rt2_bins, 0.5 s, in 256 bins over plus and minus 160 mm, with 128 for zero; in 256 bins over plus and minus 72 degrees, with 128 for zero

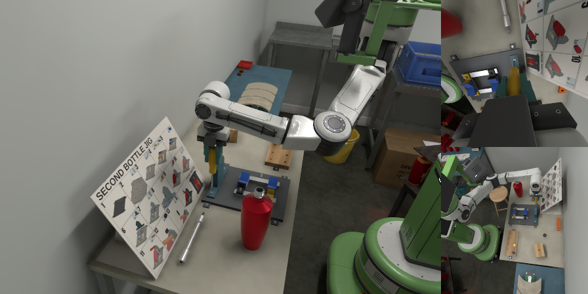R 770 294 175, 0 0 -100, 100 0 0, 27. Base. Camera 530 1092 797, 22 -79 -57, -96 -29 4

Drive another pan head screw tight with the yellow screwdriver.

0 127 128 121 128 127 92 255 128 128 128
